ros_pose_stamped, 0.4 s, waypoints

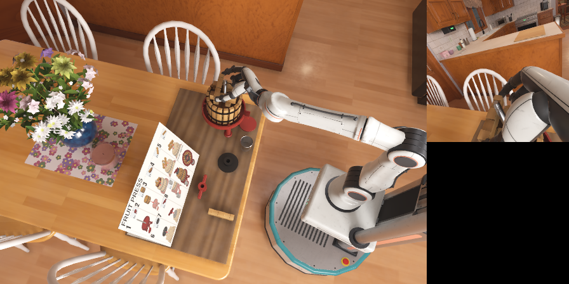R 730 -63 1052, 78 20 -59, 26 -96 1, 72, tips 21 3 177, 21 129 178, 9 64 89, -14 61 80, -31 59 73. Base. Camera 429 574 2086, 19 -35 -92, -88 -47 0
pose: {position: {x: 0.7303, y: -0.0633, z: 1.0523}, orientation: {x: -0.884, y: -0.121, z: -0.447, w: 0.054}}
gripper: {position: 0.0720}
thumb: {thumb_x: 0.0209, thumb_y: 0.0030, thumb_z: 0.1769}
index: {index_x: 0.0206, index_y: 0.1286, index_z: 0.1779}
middle: {middle_x: 0.0091, middle_y: 0.0639, middle_z: 0.0887}
ring: {ring_x: -0.0142, ring_y: 0.0606, ring_z: 0.0796}
little: {little_x: -0.0310, little_y: 0.0589, little_z: 0.0725}
base: {forward: 0.0000, left: 0.0000, turn_left: 0.000}

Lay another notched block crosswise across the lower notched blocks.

pose: {position: {x: 0.7303, y: -0.0652, z: 1.0489}, orientation: {x: -0.881, y: -0.122, z: -0.455, w: 0.053}}
gripper: {position: 0.0573}
thumb: {thumb_x: 0.0212, thumb_y: 0.0184, thumb_z: 0.1776}
index: {index_x: 0.0221, index_y: 0.1132, index_z: 0.1790}
middle: {middle_x: 0.0091, middle_y: 0.0639, middle_z: 0.0886}
ring: {ring_x: -0.0146, ring_y: 0.0607, ring_z: 0.0793}
little: {little_x: -0.0301, little_y: 0.0580, little_z: 0.0732}
base: {forward: -0.0001, left: 0.0000, turn_left: 0.000}
